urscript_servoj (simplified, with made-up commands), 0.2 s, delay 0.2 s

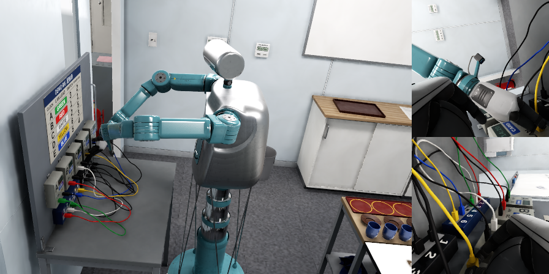R joints 93 10 -135 62 59 6 -8, 644 -36 182, 71 1 -70, -4 100 -3, 1, tips 17 36 124, 16 59 125, 6 45 63. L joints 101 24 -122 82 10 12 19, 594 4 293, 75 -32 -58, 39 92 0, 14, tips 15 -27 124, 15 -67 126, 6 -44 74. Torso joints 419. Base. Camera 166 1502 1138, -4 -89 -46, -99 -1 10
right: servoj([1.6171, 0.1820, -2.3535, 1.0787, 1.0302, 0.0976, -0.1449])
right: rq_move(254)
right: set_thumb([0.017, 0.036, 0.124])
right: set_index([0.016, 0.059, 0.125])
right: set_middle([0.006, 0.045, 0.063])
left: servoj([1.7541, 0.4166, -2.1355, 1.4242, 0.1813, 0.2013, 0.3278])
left: rq_move(219)
left: set_thumb([0.015, -0.027, 0.124])
left: set_index([0.015, -0.067, 0.126])
left: set_middle([0.006, -0.044, 0.074])
set_torso([0.419])
set_base([0.000, 0.000, 0.0000])

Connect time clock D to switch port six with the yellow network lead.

right: servoj([1.6201, 0.1506, -2.4066, 1.0249, 1.0374, 0.1384, -0.1044])
right: rq_move(255)
right: set_thumb([0.020, 0.074, 0.104])
right: set_index([0.023, 0.024, 0.105])
left: servoj([1.7504, 0.4112, -2.1364, 1.4097, 0.1819, 0.2104, 0.3291])
left: rq_move(218)
left: set_middle([0.006, -0.044, 0.073])
set_base([0.000, 0.000, 0.0001])
